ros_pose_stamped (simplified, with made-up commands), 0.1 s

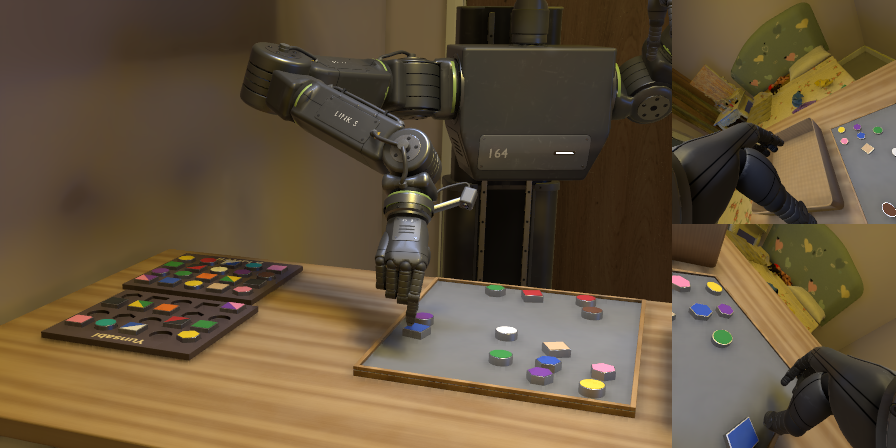R 574 -272 56, 0 -1 -100, 98 -20 0, 23, tips 12 15 104, 12 64 105, 6 37 62, -8 34 55, -18 33 50. L 510 56 373, 0 0 -100, -100 0 0, 81, tips 13 10 103, 18 -89 104, 3 -90 105, -11 -90 102, -24 -88 86. Base. Camera 1631 -426 415, -97 5 -23, 5 100 1
right_pose: {position: {x: 0.5742, y: -0.2721, z: 0.0559}, orientation: {x: 0.776, y: 0.631, z: -0.004, w: 0.001}}
right_gripper: {position: 0.0226}
right_thumb: {thumb_x: 0.0124, thumb_y: 0.0149, thumb_z: 0.1045}
right_index: {index_x: 0.0124, index_y: 0.0637, index_z: 0.1049}
right_middle: {middle_x: 0.0057, middle_y: 0.0365, middle_z: 0.0617}
right_ring: {ring_x: -0.0080, ring_y: 0.0339, ring_z: 0.0551}
right_little: {little_x: -0.0180, little_y: 0.0330, little_z: 0.0501}
left_pose: {position: {x: 0.5101, y: 0.0556, z: 0.3730}, orientation: {x: -0.707, y: 0.707, z: 0.001, w: 0.000}}
left_gripper: {position: 0.0806}
left_thumb: {thumb_x: 0.0126, thumb_y: 0.0103, thumb_z: 0.1033}
left_index: {index_x: 0.0177, index_y: -0.0890, index_z: 0.1043}
left_middle: {middle_x: 0.0033, middle_y: -0.0895, middle_z: 0.1052}
left_ring: {ring_x: -0.0105, ring_y: -0.0901, ring_z: 0.1021}
left_little: {little_x: -0.0237, little_y: -0.0879, little_z: 0.0857}
base: {forward: 0.0000, left: 0.0000, turn_left: 0.000}

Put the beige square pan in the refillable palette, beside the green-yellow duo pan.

right_pose: {position: {x: 0.5871, y: -0.2012, z: 0.0560}, orientation: {x: 0.744, y: 0.668, z: -0.001, w: 0.004}}
right_gripper: {position: 0.0227}
right_thumb: {thumb_x: 0.0122, thumb_y: 0.0147, thumb_z: 0.1045}
right_index: {index_x: 0.0123, index_y: 0.0637, index_z: 0.1049}
right_middle: {middle_x: 0.0057, middle_y: 0.0371, middle_z: 0.0610}
right_ring: {ring_x: -0.0081, ring_y: 0.0338, ring_z: 0.0551}
right_little: {little_x: -0.0178, little_y: 0.0331, little_z: 0.0501}
left_pose: {position: {x: 0.5101, y: 0.0555, z: 0.3730}, orientation: {x: -0.707, y: 0.707, z: 0.001, w: 0.000}}
